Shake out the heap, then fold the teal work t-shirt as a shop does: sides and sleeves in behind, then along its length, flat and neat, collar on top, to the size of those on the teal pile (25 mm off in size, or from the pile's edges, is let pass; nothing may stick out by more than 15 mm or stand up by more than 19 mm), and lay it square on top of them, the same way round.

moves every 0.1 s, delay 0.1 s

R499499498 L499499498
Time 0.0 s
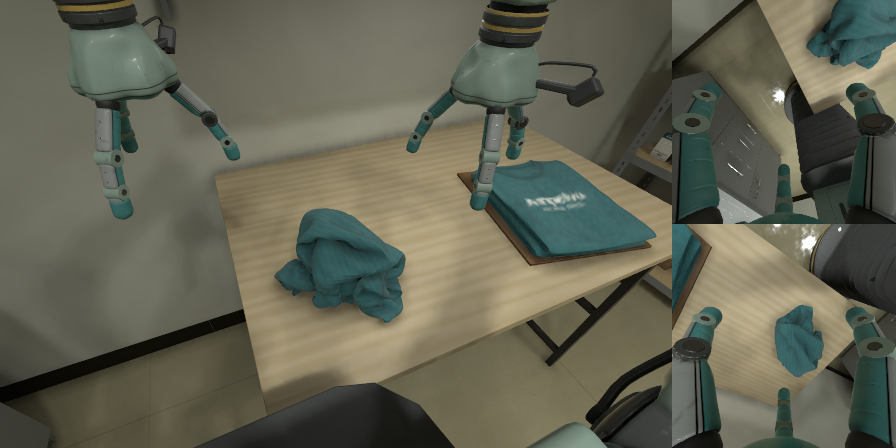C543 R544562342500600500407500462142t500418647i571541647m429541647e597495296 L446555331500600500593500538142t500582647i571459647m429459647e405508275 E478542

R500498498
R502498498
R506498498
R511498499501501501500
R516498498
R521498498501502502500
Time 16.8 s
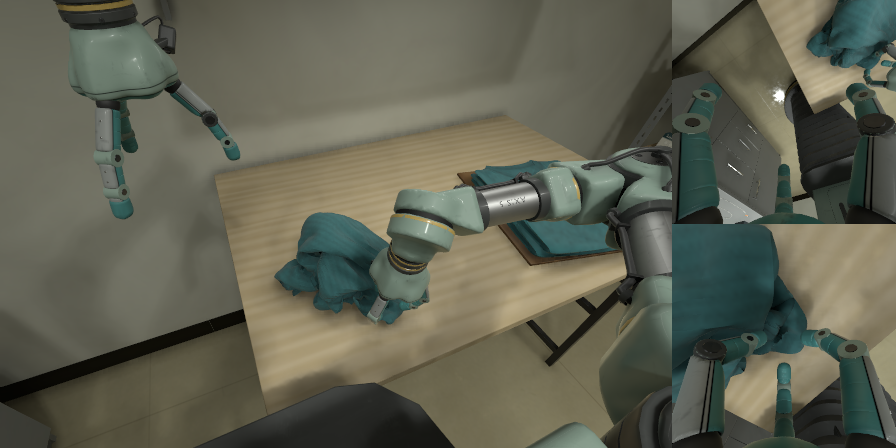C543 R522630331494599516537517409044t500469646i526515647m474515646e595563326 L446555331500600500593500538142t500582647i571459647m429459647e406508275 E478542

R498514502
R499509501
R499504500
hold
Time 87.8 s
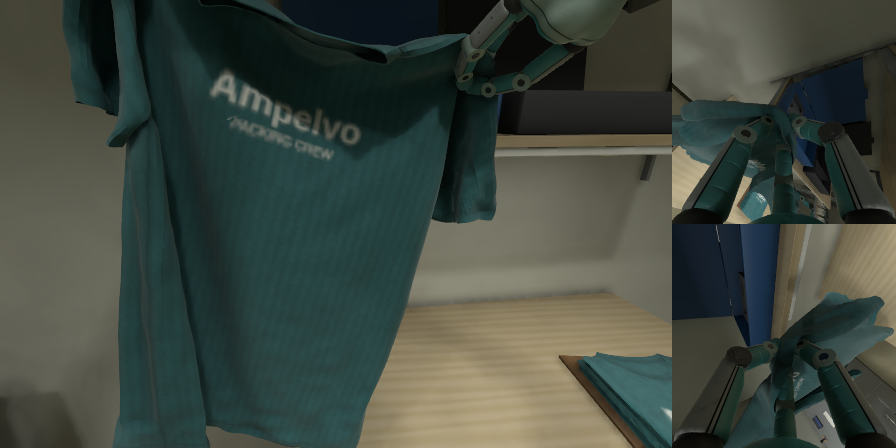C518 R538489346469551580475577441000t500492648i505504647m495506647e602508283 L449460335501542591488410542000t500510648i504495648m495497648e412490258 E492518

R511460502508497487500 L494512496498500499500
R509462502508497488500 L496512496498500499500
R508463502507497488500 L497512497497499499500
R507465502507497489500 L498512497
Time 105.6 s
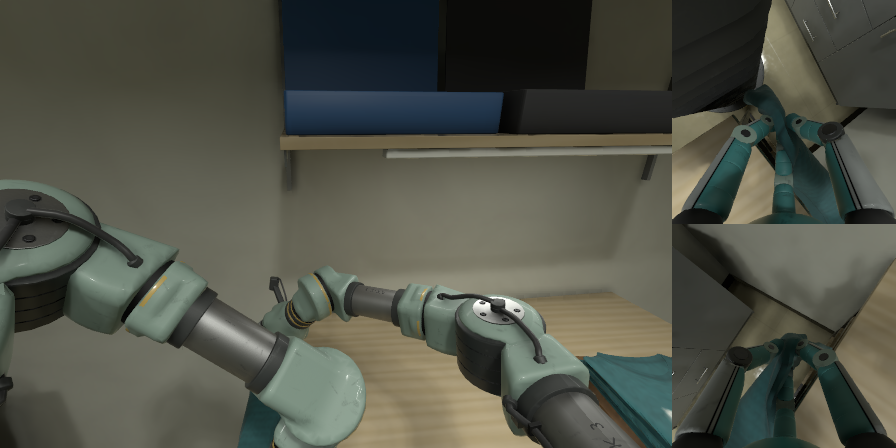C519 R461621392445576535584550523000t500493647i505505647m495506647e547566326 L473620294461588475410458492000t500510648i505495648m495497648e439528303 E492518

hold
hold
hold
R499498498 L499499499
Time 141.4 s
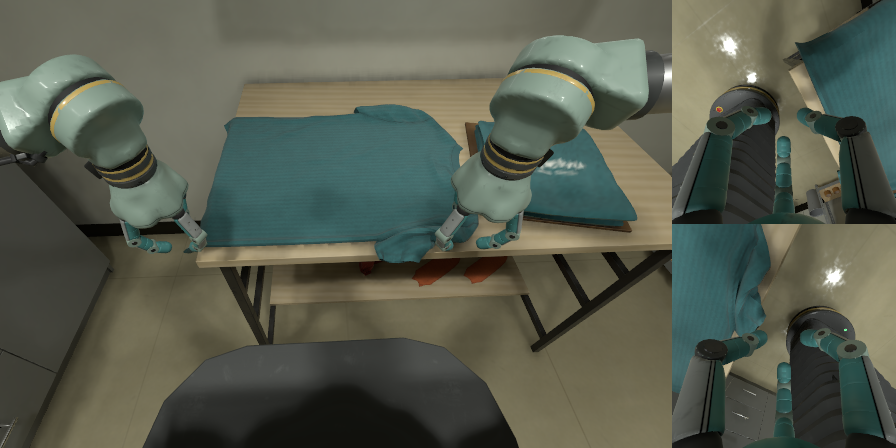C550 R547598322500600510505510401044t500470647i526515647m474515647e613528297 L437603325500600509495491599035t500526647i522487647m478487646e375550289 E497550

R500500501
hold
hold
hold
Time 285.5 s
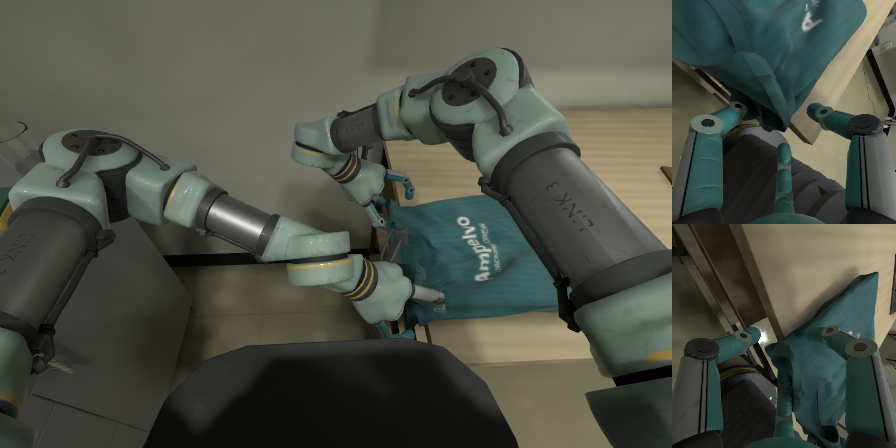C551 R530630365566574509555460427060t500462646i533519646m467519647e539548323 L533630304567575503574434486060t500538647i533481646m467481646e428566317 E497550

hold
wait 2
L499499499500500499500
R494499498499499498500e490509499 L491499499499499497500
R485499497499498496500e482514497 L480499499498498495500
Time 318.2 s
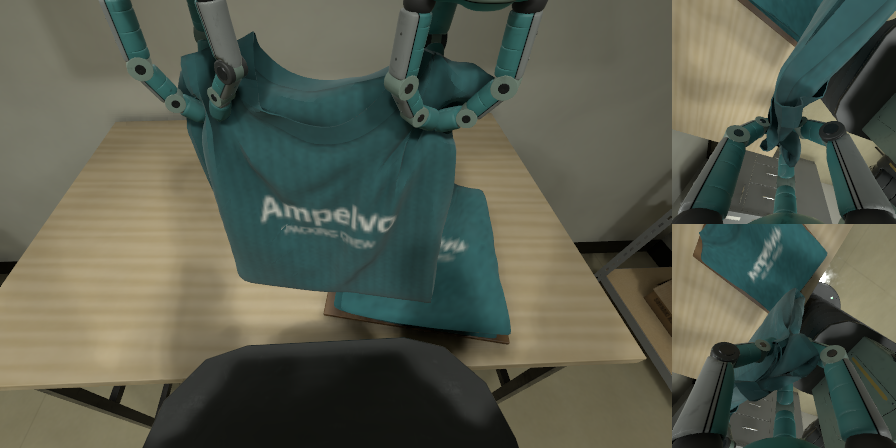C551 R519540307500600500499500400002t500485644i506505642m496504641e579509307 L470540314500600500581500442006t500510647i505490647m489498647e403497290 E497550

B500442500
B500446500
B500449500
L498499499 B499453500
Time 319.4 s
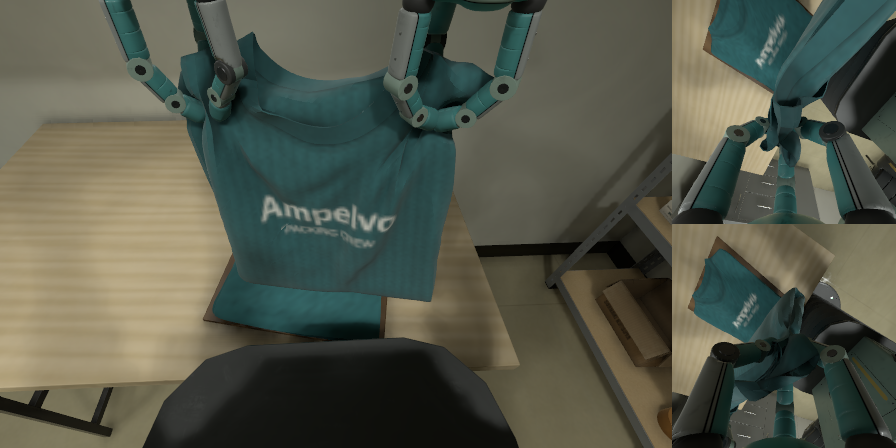C551 R519540307500600500499500400002t500485644i506505642m496504641e582509307 L470540314500600500581500442006t500510647i505490647m489498647e406497290 E497550

hold
hold
hold
hold
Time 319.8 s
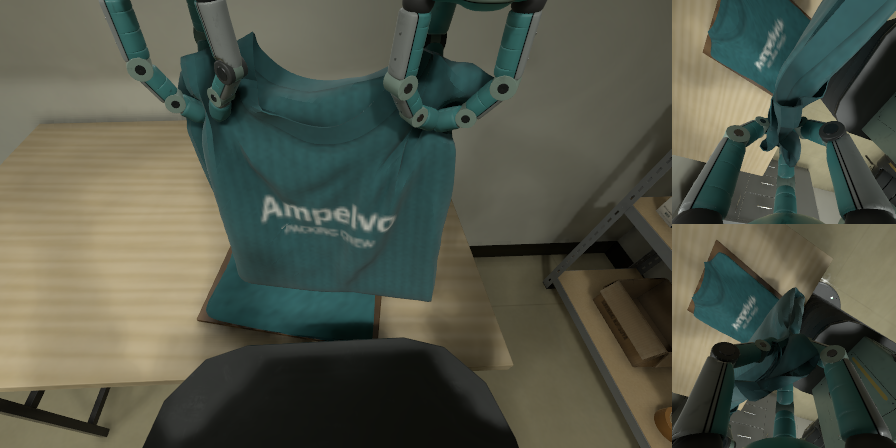C551 R519540307500600500499500400002t500485644i506505642m496504641e583509307 L470540314500600500581500442006t500510647i505490647m489498647e406497290 E497550

hold
hold
hold
hold
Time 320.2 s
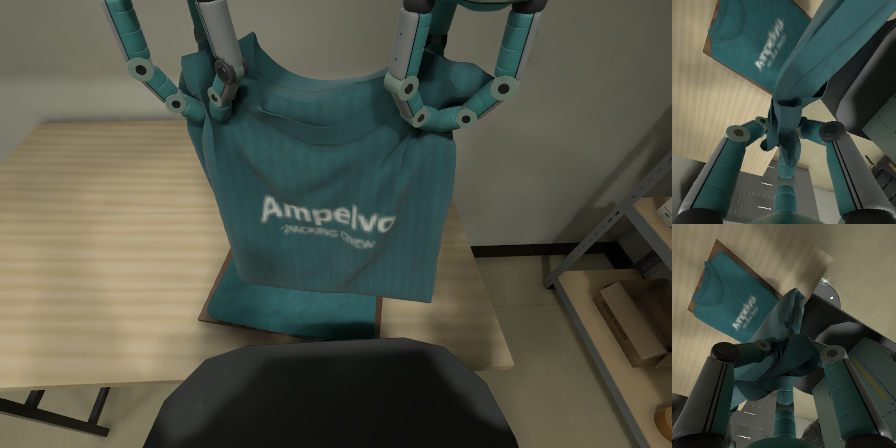C551 R519540307500600500499500400002t500485644i506505642m496504641e583509307 L470540314500600500581500442006t500510647i505490647m489498647e406497290 E497550

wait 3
R497499497 L497499497
R494500495 L494499495
R490500492 L490499492
R488500491 L489499491
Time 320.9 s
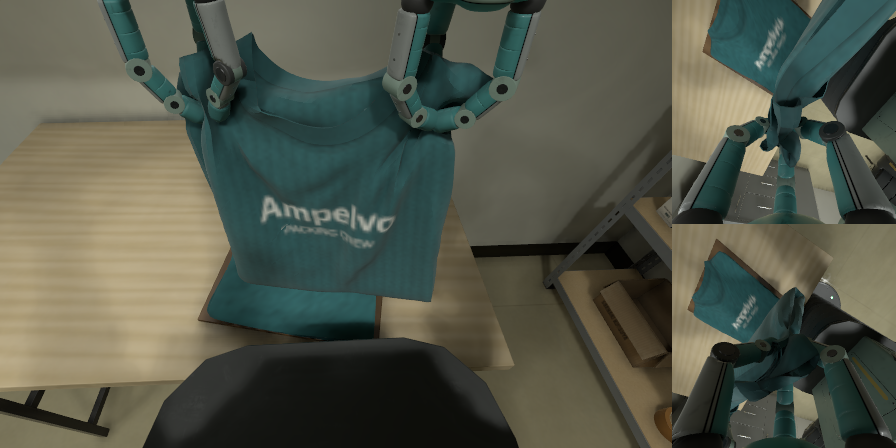C551 R518540307500600500499500400002t500485644i506505642m496504641e582509308 L469540313500600500581500442006t500510647i505490647m489498647e405497289 E497550

R487500491 L488500491
R487501491 L488501491
R488502491 L488502491
R488502490 L487502490
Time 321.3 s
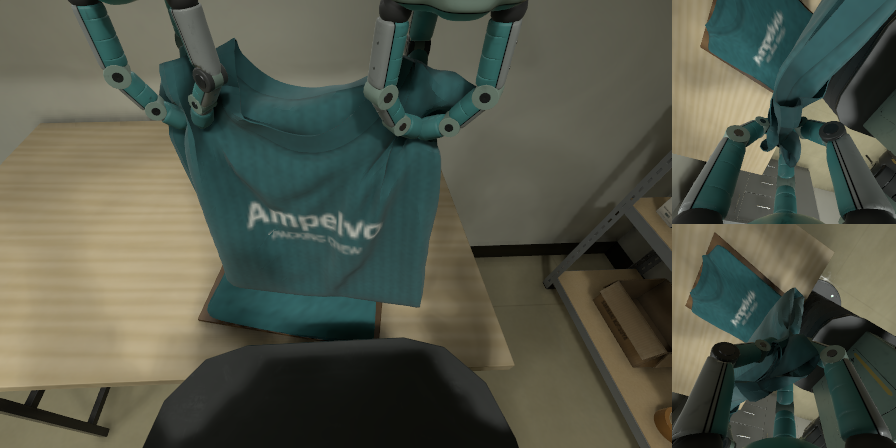C551 R515540305500600500499500400002t500485644i506505642m496504641e579509309 L466540311500600500581500442006t500510647i505490647m489498647e402498288 E497550

R487503490 L487503490
R487503489 L487503490
R487504489 L488504490
R488504490500501500500 L488504490
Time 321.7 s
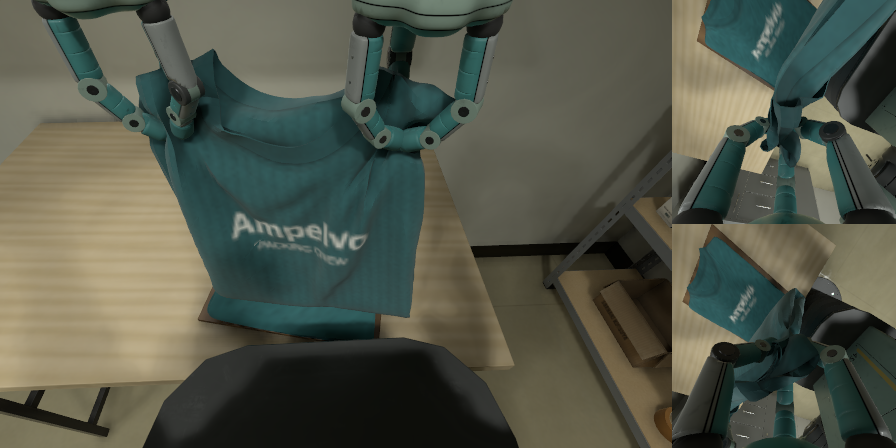C551 R511541302500600500499500400002t500485644i506505642m496504641e574510311 L462541309500600500581500442006t500510647i505490647m489498647e398499286 E497550

R489505490 L489505490
R489505490 L489505490
R490505490 L490505490
R490506491 L490506491
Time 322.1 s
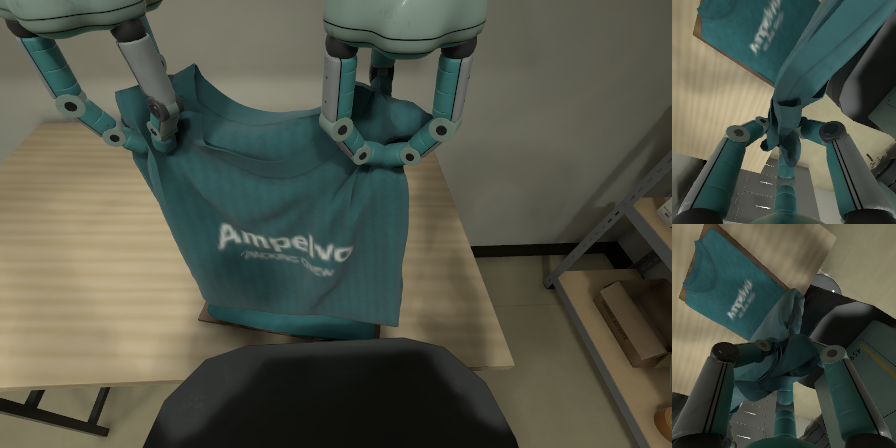C551 R507543299500600500499500400002t500485644i506505642m496504641e569511313 L458543306500600500581500442006t500510647i505490647m489498647e393501283 E497550

R491507491 L491507491
R492508492 L492508492
R492509492 L493509492
R493509492 L493509492
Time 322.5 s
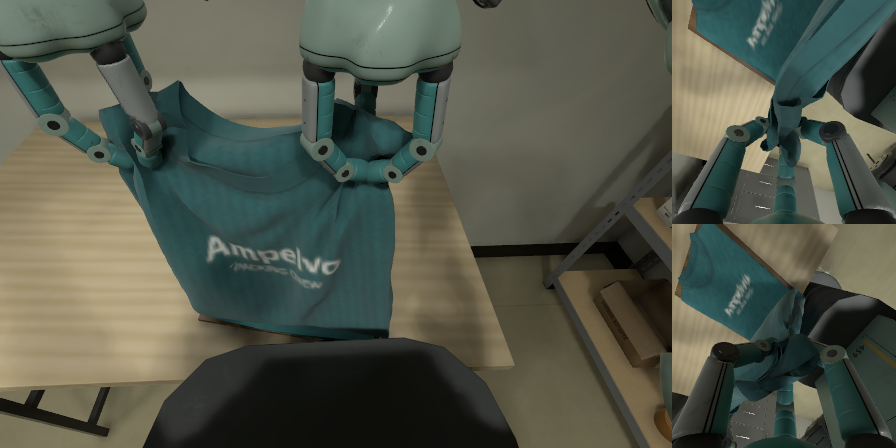C551 R504545297500600500499500400002t500485644i506505642m496504641e566513314 L455545304500600500581500442006t500510647i505490647m489498647e391502283 E497550

R494510493 L494510492
R495510493 L494510493
R495510493 L495510493
R496509494 L496509494
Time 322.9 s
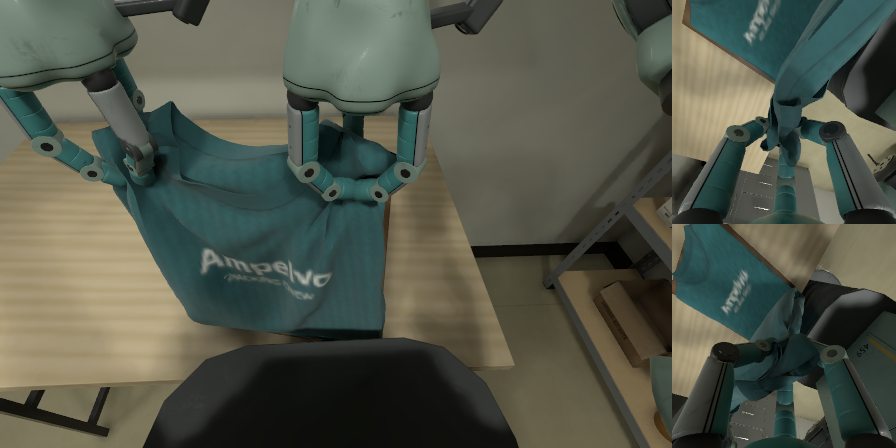C551 R502549295500600500499500400002t500485644i506505642m496504641e563515316 L453549302500600500581500442006t500510647i505490647m489498647e388505282 E497550

hold
R499503497
hold
hold
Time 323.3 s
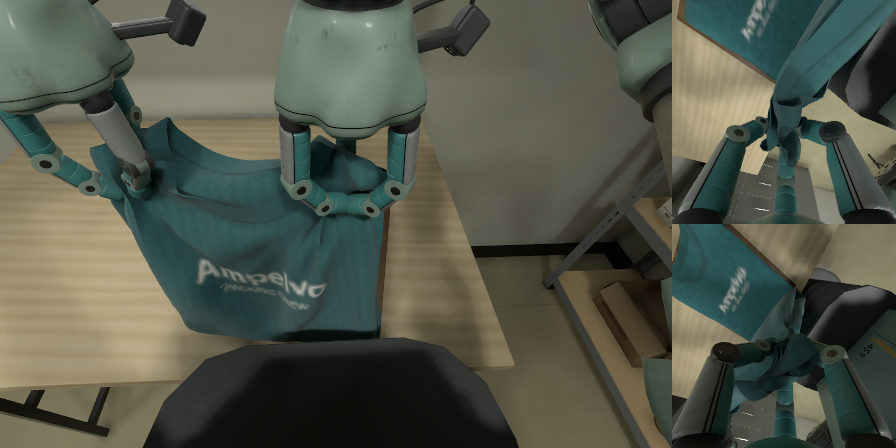C551 R501551294500600500499500400002t500485644i506505642m496504641e561517317 L452551301500600500581500442006t500510647i505490647m489498647e386506281 E497550

hold
hold
hold
R502499499
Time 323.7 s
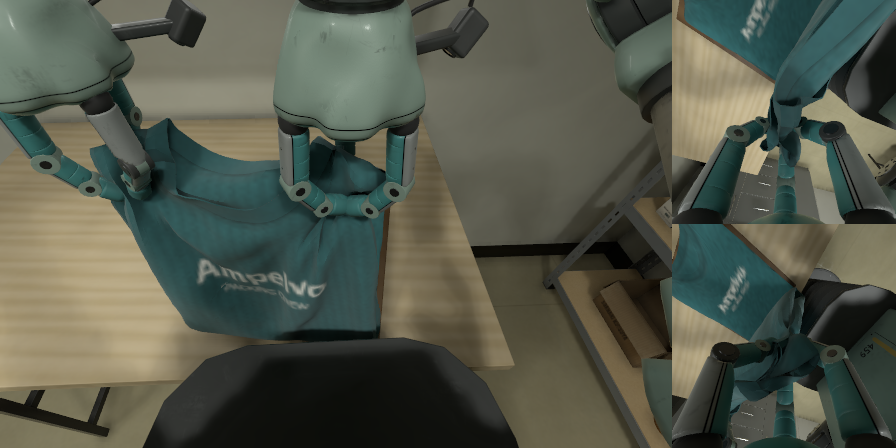C551 R501551294500600500499500400002t500485644i506505642m496504641e561517317 L452551301500600500581500442006t500510647i505490647m489498647e386506282 E497550

hold
hold
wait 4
R503502502 L503502503
R504506507 L504506507
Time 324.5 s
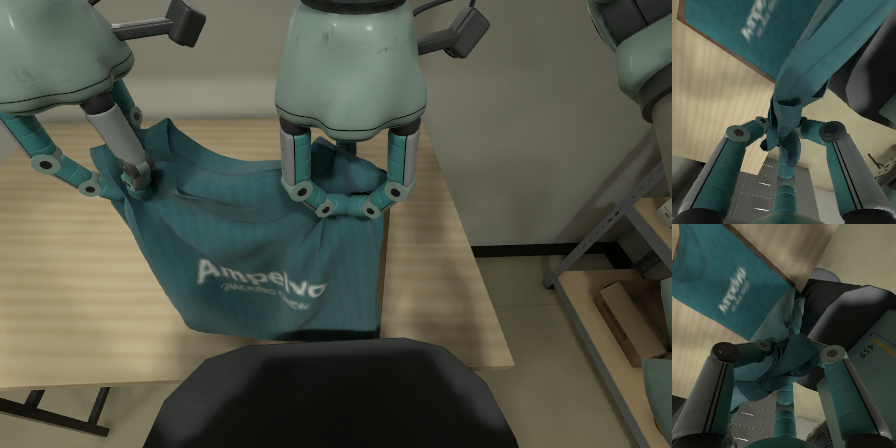C551 R501552294500600500499500400002t500485644i506505642m496504641e562517317 L452551301500600500581500442006t500510647i505490647m489498647e386507282 E497550

R505509511 L505509511
R505510514 L505510514
R504509516 L504509516
R504509517 L504509517
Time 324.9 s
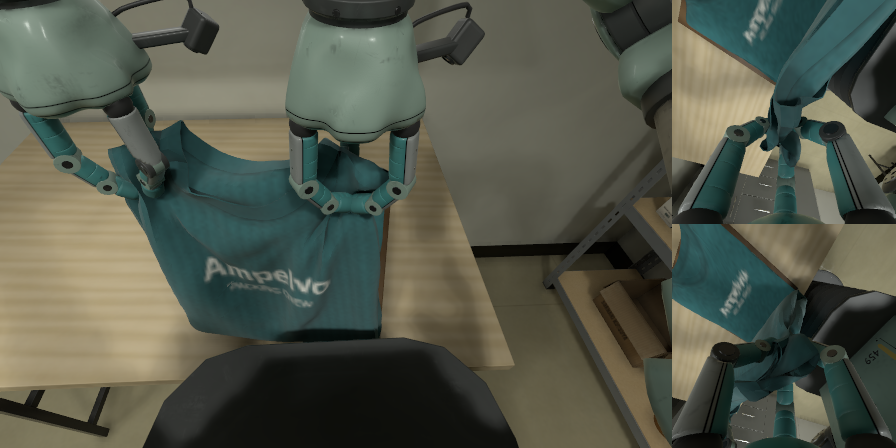C551 R502555298500600500499500400002t500485644i506505642m496504641e564520317 L453555305500600500581500442006t500510647i505490647m489498647e388508284 E497550

R503509517 L503509518
R503509518 L503509518
R504510519 L503510519
R504510519e509512503 L504510519
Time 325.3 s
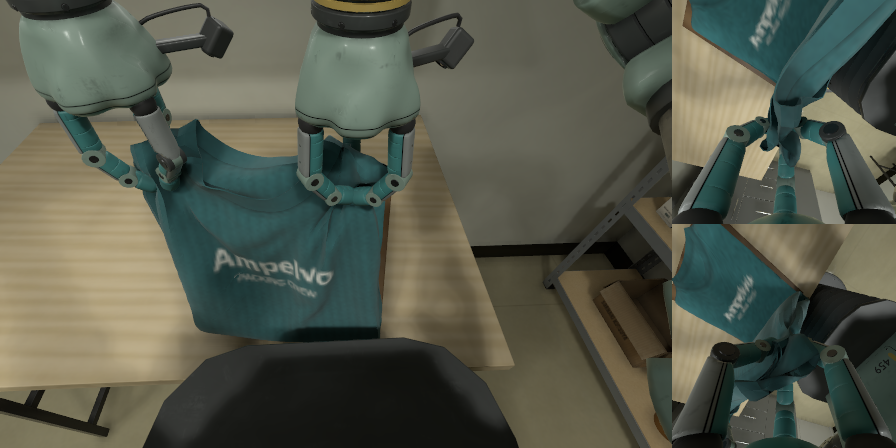C551 R503558303500600500499500400002t500485644i506505642m496504641e566521318 L454557310500600500581500442006t500510647i505490647m489498647e389509286 E497550

R504511519e508512503 L504511520
R504512520 L505512520
R504513520 L504513520
R504514521 L504514520
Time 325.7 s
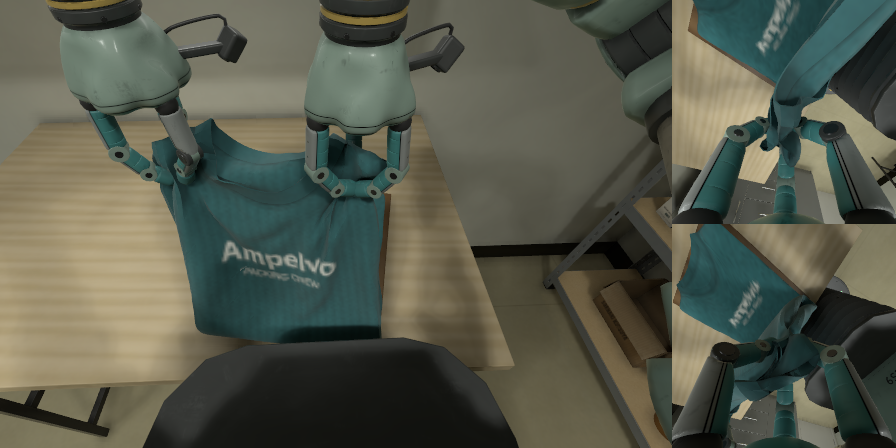C551 R504562311500600500499500400002t500485644i506505642m496504641e569525318 L455562317500600500581500442006t500510647i505490647m489498647e391512290 E497550

R504514520 L504515520
R504515520499500500500 L504515520500501500500
R504515520 L504515520499501500500
R505516520498500501500 L504516520498500500500
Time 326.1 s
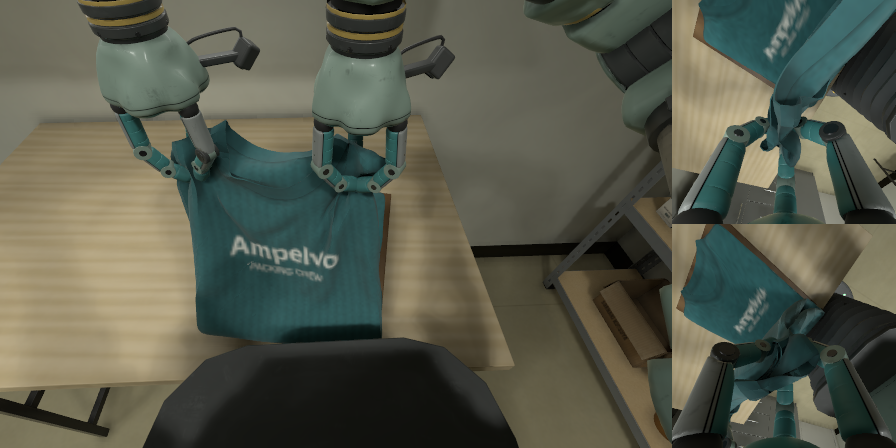C551 R505566316500600500499500400002t500485644i506505642m496504641e571527319 L456566323500600500581500442006t500510647i505490647m489498647e393514293 E497550

R505517520498500501500 L504517520
R504518521 L504518521498500501500
R504519520498500500500 L504518521498500501500
R504518520498500500500 L504519520
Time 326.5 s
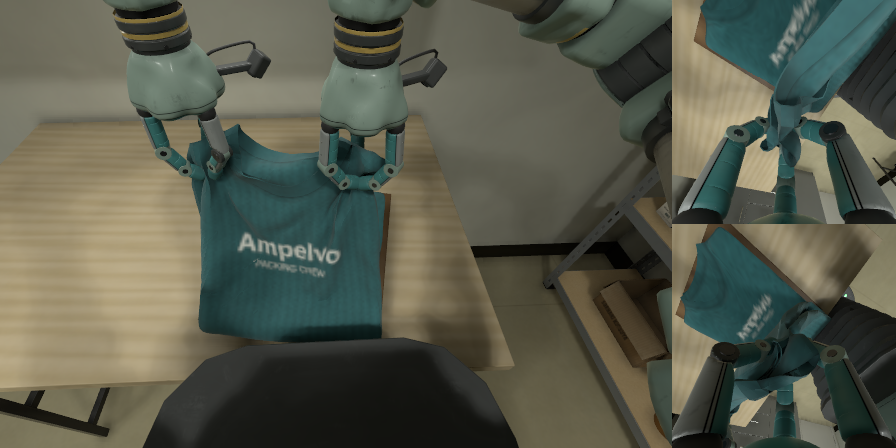C551 R506572323500600497499497400002t500485644i506505642m496504641e573531319 L457572329500600497581499442006t500510647i505490647m489498647e395517296 E497550

R504519520497500500500 L504519520498500500500
R504519520 L503519520498500500500
R504519520497501500500 L503520520497500500500
R503520520497501500500 L503520520497500500500
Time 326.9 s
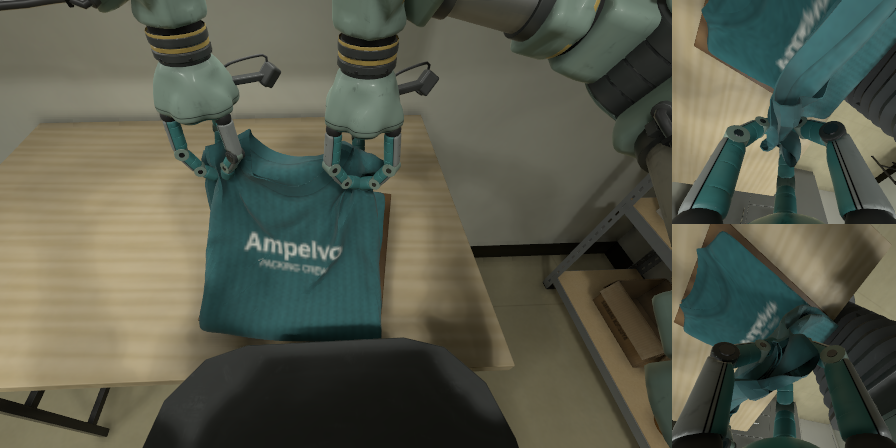C551 R507579330500600494499494400002t500485644i506505642m496504641e574535320 L458579337499600494581497442006t500510647i505490647m489498647e400521301 E497550

R503520520496501500500 L504520519496500500500
R503520520497500500500 L504520519497500501500
R504519519497500501500 L504520519497500501500
R504520519497500501500 L503520519497500501500
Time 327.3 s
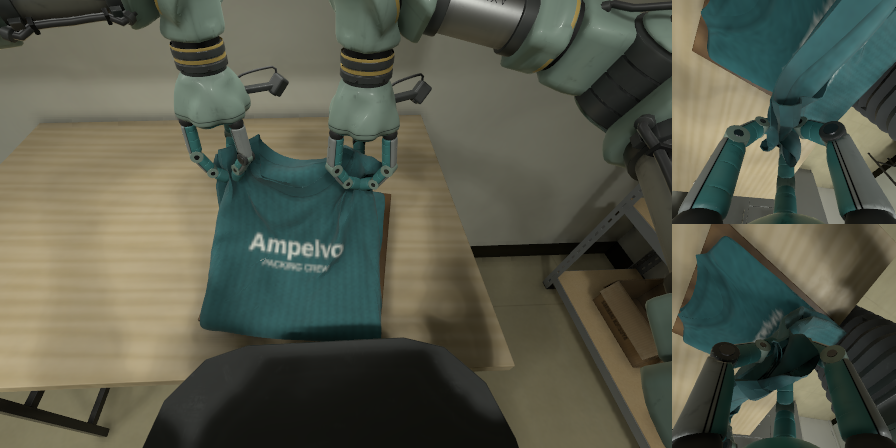C551 R508585336500599490499490401002t500485644i506505642m496504641e574539321 L459585343499599490581495442006t500510647i505490647m489498647e404525305 E497550

R504520518496500501500 L503519519497500500500
R504520518496500500500 L503520518496500500500
R503520518496500500500 L503520518496500500500
R503519517496500500500 L503520517496500501500
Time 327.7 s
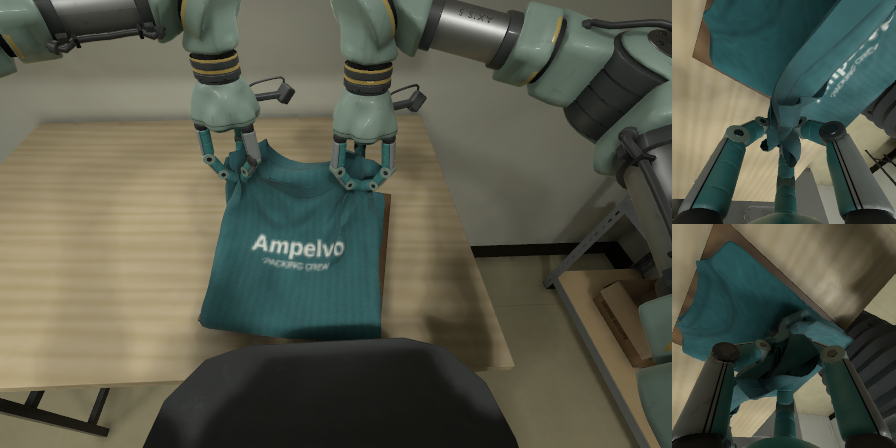C551 R509592342499599485499485401002t500486644i506505642m496504641e573543321 L460592349499599486581493442006t500510647i505490647m489498647e409529309 E497550

R503519517496500500500 L503519516496500501500
R503519516496500500500 L503519516496500501500
R503519516496500500500 L503519515496500500500
R503519516496500501500 L503519515496500500500
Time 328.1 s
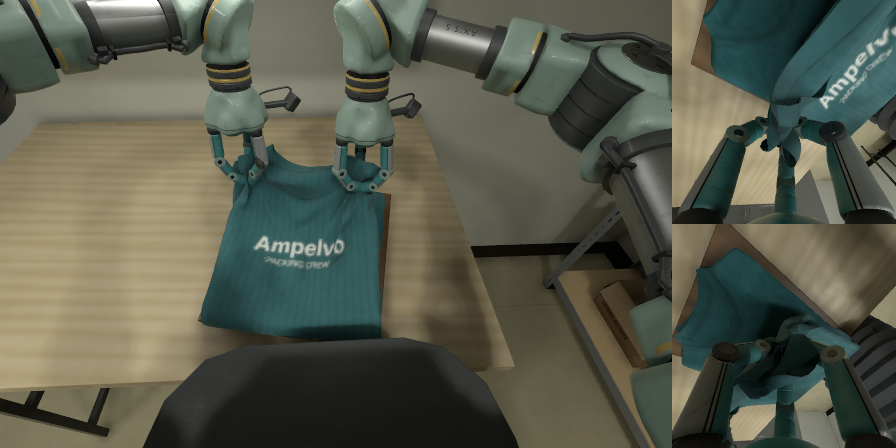C551 R509598347499598480499480402002t500486644i506505642m496504641e570546322 L461598354498598481581491443006t500510647i505490646m489498647e415533312 E497550

R503519515496500501500 L503519514496500500500
R502518514 L503518514496500501500
R502518513497500500500 L503518513496500501500
R503517513497500500500 L502518513496500501500
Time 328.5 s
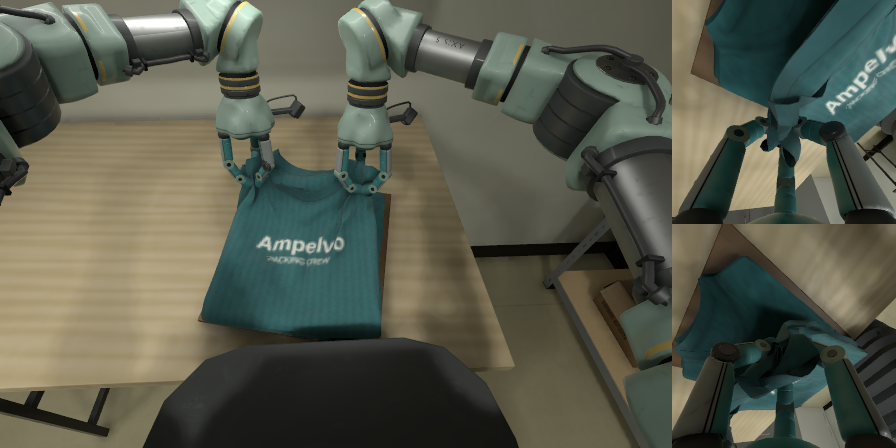C551 R510603351499597477499477403002t500486644i506505642m496504641e568548323 L461603358498597477581488443006t500510647i505490646m489498647e420536314 E497550

R503517512496500500500 L502517512497500500500
R502517512496500500500 L502517511496500500500
R502517511496500500500 L502516511496500500500
R502516510496501500500 L502516510496500501500
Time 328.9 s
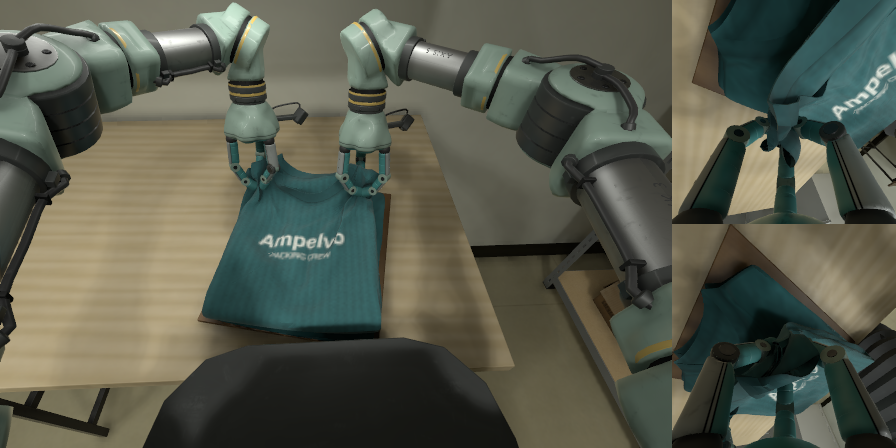C551 R511610356499596472499472404002t500486644i506505642m496504641e563551323 L462610363497596472581486444006t500510647i505490646m489498647e430542317 E497550

R502515509497501500500 L502516509497500501500
R503514508497501500500 L502514508497500501500
R502510506498500500500 L501510504
L501505501
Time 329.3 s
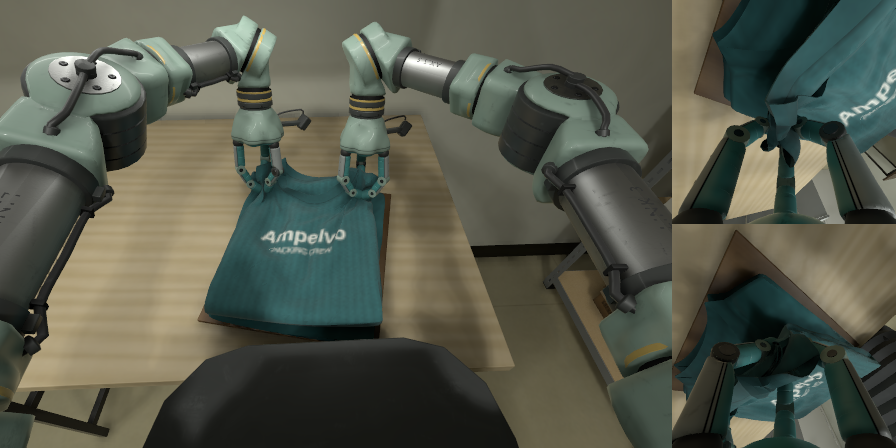C551 R511615359498595468499468405002t500486644i506505642m496504641e559554324 L463614366497595468582484444006t500510647i505490646m489498647e440548319 E497550

hold
hold
hold
hold
hold
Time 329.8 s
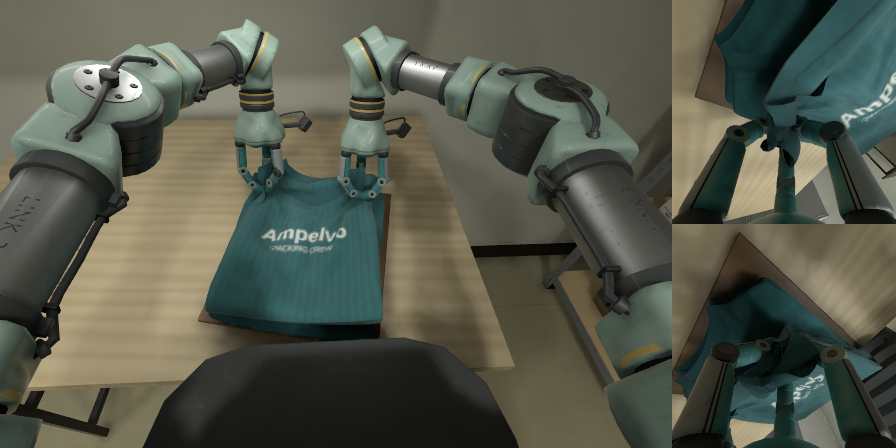C551 R512615359498595468499468405002t500486644i506505642m496504641e558554324 L463615366496595468582484444006t500510647i505490646m489498647e441548319 E497550

hold
R499499498 L499499496
hold
L498499496
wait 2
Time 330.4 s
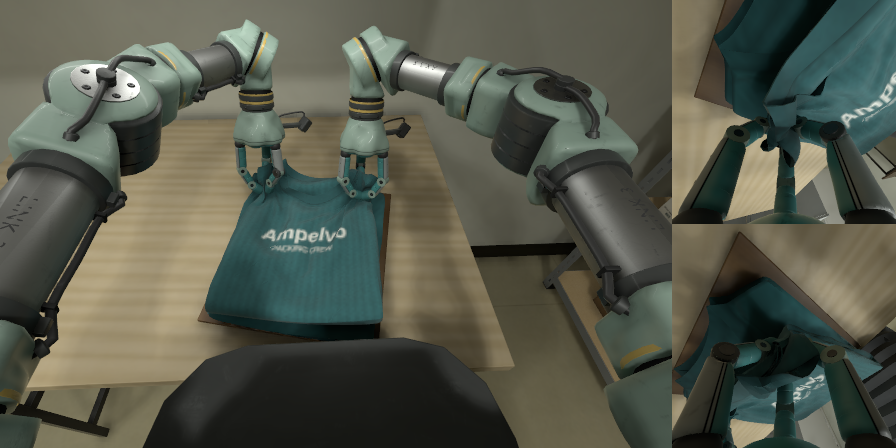C551 R511615359498595468499468405002t500486644i506505642m496504641e558554324 L463615366496595468582484444006t500510647i505490646m489498647e440548319 E497550

hold
R501500499 L501500497
R502501499499500500500 L502501497499500500500
R503502500 L503503498
R504503500498500500500 L504503498498500500500
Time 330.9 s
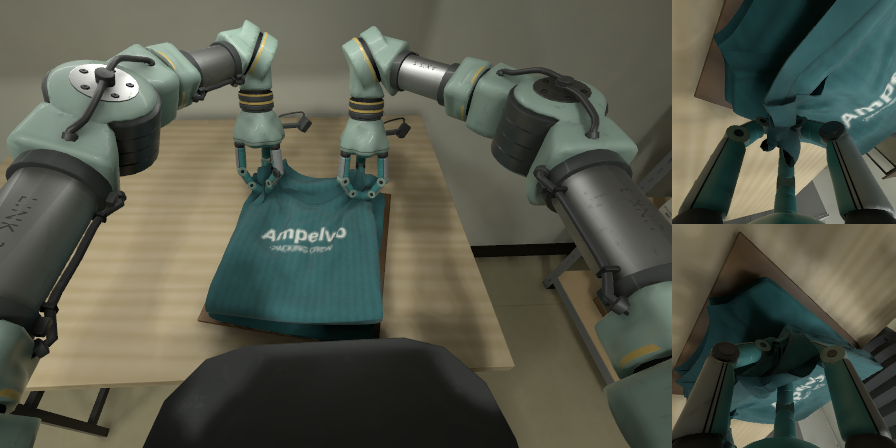C551 R511615359498595468499468405002t500486644i506505642m496504641e558554324 L463615366497595468582484444006t500510647i505490646m489498647e440548319 E497550

R505503500498500500500 L504504498
R505503500 L504504498498500500500
R505503500498500500500 L504504498
R504503500 L504503497
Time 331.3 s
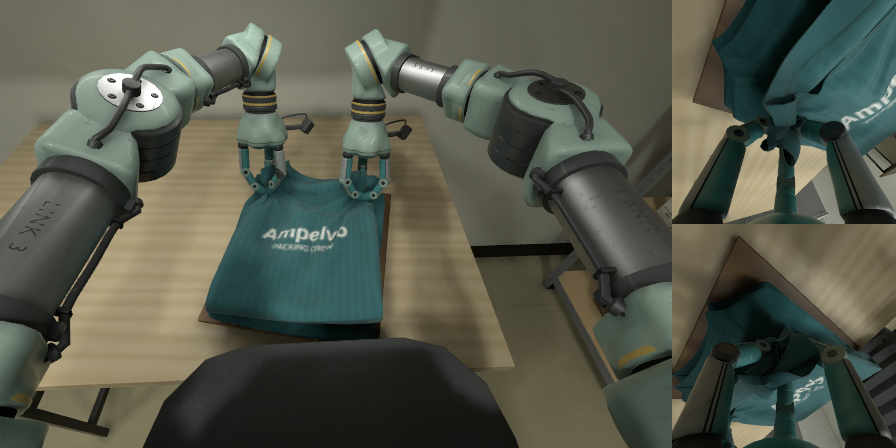C551 R513617360498594466499465406002t500486644i506505642m496504641e557555324 L464617367497594466582483445006t500510647i505490646m489498647e447552319 E497550

L503502497
hold
hold
hold
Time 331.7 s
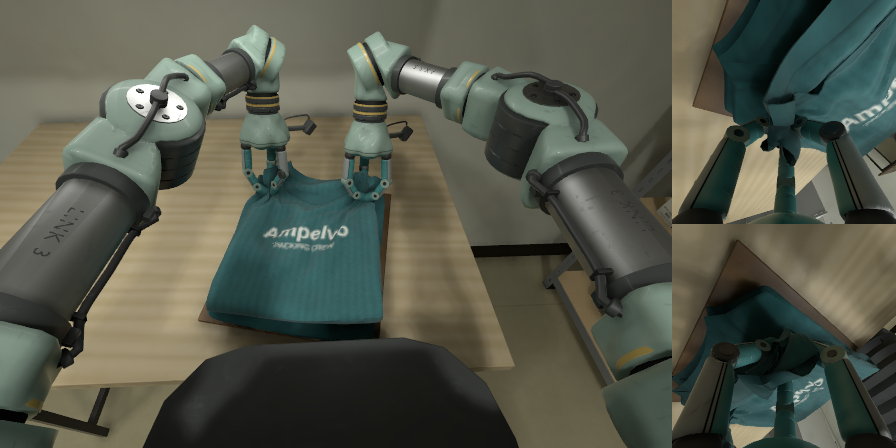C551 R513617360498593464499464407002t500486644i506505642m496504641e556555324 L465617367497594465582482445006t500510647i505490646m489498647e450554319 E497550

hold
Rt500526483 L501500496500500500500t500467476i467526463m540519462
R501500499501500500500t500514491i485490487m513490488 Lt500481486i479519478m528512477
Rt500489501i511505502m487505503 L501500497t500511498i509502497m498494496
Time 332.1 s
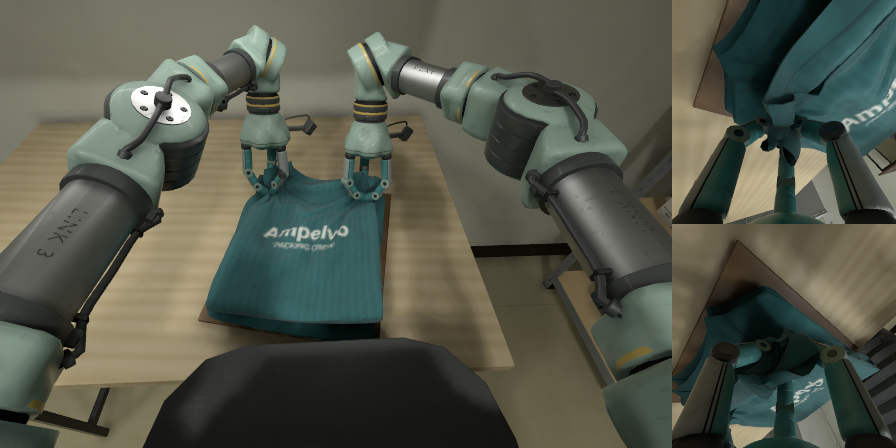C551 R513618360498593464499464407002t500485644i506505642m496504641e556555324 L465617367496594465582482445006t500511647i505490646m489498647e451554319 E497550

R502499500502500500500t500472503i531516505m467517506 L501500497501500500500t500529500i531489500m475481499
R501498500502500500500t500469503i535519505m463519506 L500499497502500500500t500533501i535486501m470478500
R500497499502500500500t500477501i527515503m471516503 Lt500527500i531486501m472481501
R500498499502500500500t500486500i511506500m488507500 L499497496503500500500t500511500i514493500m488492500
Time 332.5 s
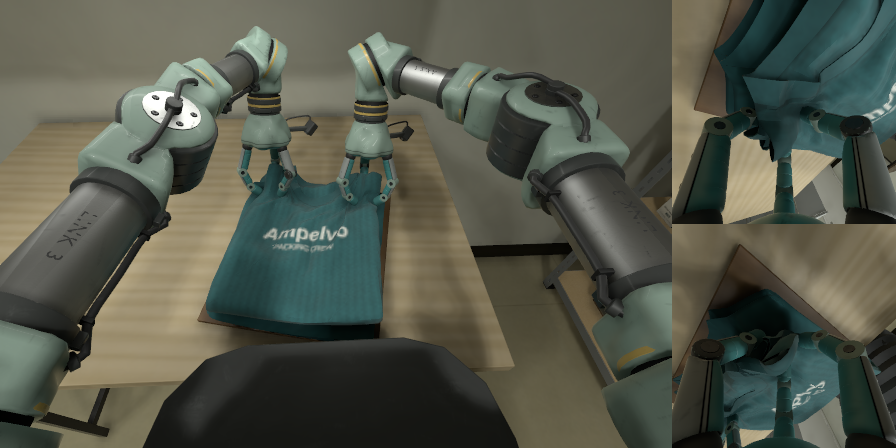C551 R514617361498594466499466406062t500460646i534520647m466519647e557555324 L465618368496594466582483445061t500540647i532481646m467481646e450553319 E497550

R499499499502500500500t500492500m497502500 L499499497t500502500i508496500m497498500
R500499500m501499500 L500499498502500499500
R500499501502500500500t500504500i493496499m507496499 L500499498502500499500t500495500i494503500m506504500
R500499501502500500500t500514498i483490496m517490496 L500498498t500490498i486508498m513508498
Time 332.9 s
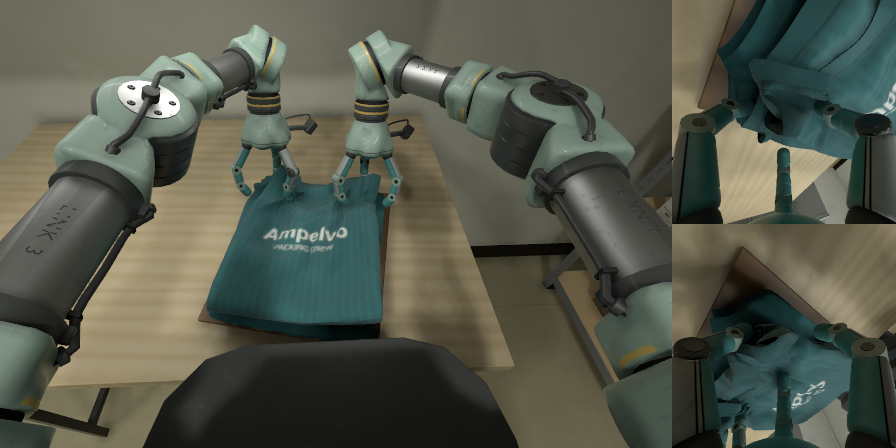C551 R514617361498595468499468405077t500452646i540523647m460523647e558555324 L465617368497595468581484444076t500546647i540477646m460476646e447552319 E497550

R500498500502500500500t500522495i475485492m525486492 L499498498502500500500t500501500i500500501m499500500
R500498500502500500500t500517497i483490495m517490495 L500497498502500500500m495498501
R501497500502500500500t500509499i493496499m507496499 L500497498503500500500
R501498500502500500500t500502502i501501503m499500503 L500498498i503498500
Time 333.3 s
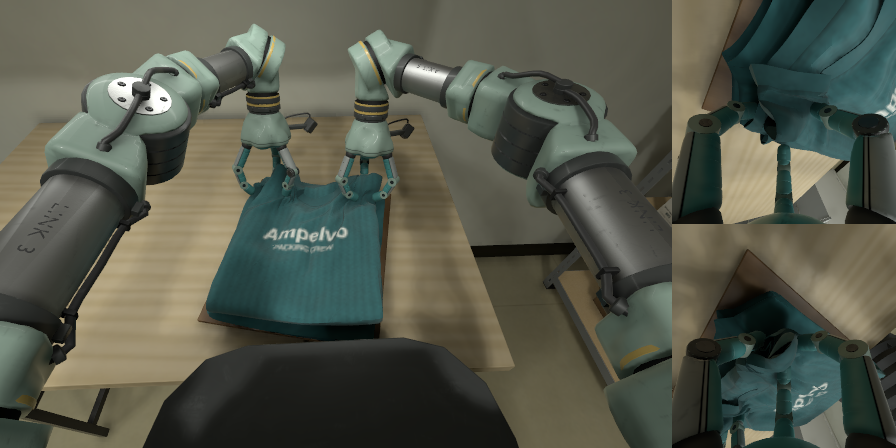C551 R514617362498595470499470405029t500473643i517510641m482510641e558555324 L465617369497595470581485444071t500545646i537479647m462478647e446551319 E497550

R501498501502500500500m497502503 L500498498503500500500
R500498501503500500500t500499502i503502503m497502503 L499498499
R500498501 L499498499502500500500
R500498500503500500500i502501502m498501502 L499498499502500500500
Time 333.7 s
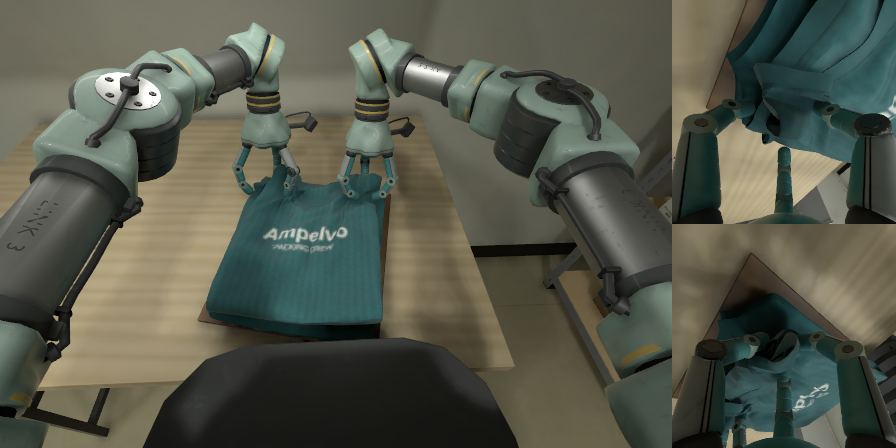C551 R514617363498596472499472404033t500473645i520511644m480512644e559555324 L465617369497596472581486443075t500545646i539478647m461478647e444550319 E497550

R501498500 L500498498502500499500
R501498500502500500500t500500501 L500498499502500499500
R501498501502500500500m499500500 L500498499502500499500
R500498501502500500500 L500499499502500500500
